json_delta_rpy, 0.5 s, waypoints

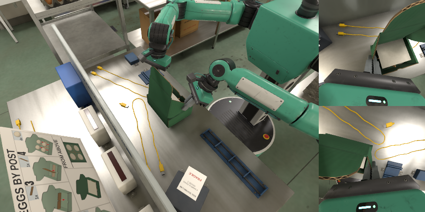R 704 -165 145, 15 1 -99, 48 -87 6, 3. L 679 37 139, 53 -15 -84, -36 -93 -5, 2. Base. Camera 967 360 726, -28 -52 -81, -87 49 -2

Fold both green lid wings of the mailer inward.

{"right": {"position": {"x": -24.2, "y": 16.9, "z": -16.8}, "rotation": {"roll": 10.5, "pitch": -11.1, "yaw": -26.8}, "grip": 0.03}, "left": {"position": {"x": -20.2, "y": -26.1, "z": -20.8}, "rotation": {"roll": -8.6, "pitch": -12.3, "yaw": 26.5}, "grip": 0.04}, "base": {"forward": 0.1, "left": 0.2, "turn_left": 0.0}}
